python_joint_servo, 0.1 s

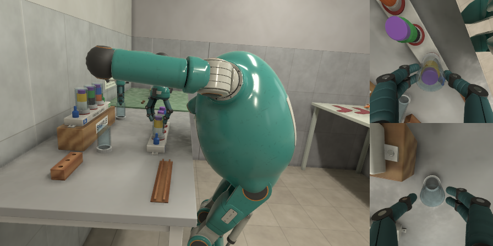R joints 99 46 -63 54 -96 96 -91, 645 -231 107, 0 0 -100, 49 -87 0, 58, tips 0 -38 146, 12 37 147, -12 37 147. L joints 105 48 -69 134 -84 90 -90, 303 53 118, 0 0 -100, -95 32 0, 46, tips 0 32 145, 12 -32 147, -12 -30 146. Torso joints 435. Base. Camera -35 958 386, 23 -93 -28, -96 -26 7
right.servo_j([1.724, 0.804, -1.091, 0.935, -1.675, 1.669, -1.585])
right.gripper.move(0.058)
right.move_thumb(0.000, -0.038, 0.146)
right.move_index(0.012, 0.037, 0.147)
right.move_middle(-0.012, 0.037, 0.147)
left.servo_j([1.830, 0.836, -1.209, 2.333, -1.474, 1.576, -1.572])
left.gripper.move(0.046)
left.move_thumb(0.000, 0.032, 0.145)
left.move_index(0.012, -0.032, 0.147)
left.move_middle(-0.012, -0.030, 0.146)
torso.move(0.435)
base.move(0.000, 0.000, 0.000)

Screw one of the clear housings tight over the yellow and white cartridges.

right.servo_j([1.698, 0.797, -1.097, 0.939, -1.684, 1.640, -1.583])
right.gripper.move(0.048)
right.move_thumb(0.000, -0.033, 0.146)
right.move_index(0.012, 0.032, 0.147)
right.move_middle(-0.012, 0.032, 0.147)
left.servo_j([1.846, 0.842, -1.189, 2.330, -1.444, 1.586, -1.577])
left.gripper.move(0.051)
left.move_thumb(0.000, 0.035, 0.145)
left.move_index(0.012, -0.036, 0.147)
left.move_middle(-0.012, -0.033, 0.146)
